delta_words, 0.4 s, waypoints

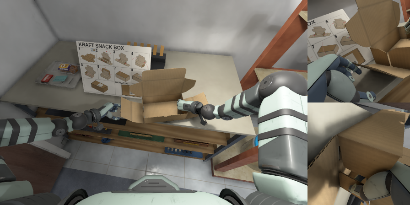R 161 634 440, 5 59 81, -100 7 1, 0, tips 11 32 104, 15 39 103, 5 38 53, -9 36 47. L -179 605 353, 56 82 11, -28 32 -91, 28, tips 13 -11 104, 13 -67 106, 6 -36 62, -8 -33 55. Base. Head 0 55. Camera 669, 0 82 57, 100 0 0

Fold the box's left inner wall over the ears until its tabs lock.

R right 1 down 7 tipnear 1 open 1t512533482i506476483m500500501r500500500 L right 27 up 28 away 9 tipaway 8 cw 13 tipright 1t500500500i500500500m500500500r500500500 B500500500
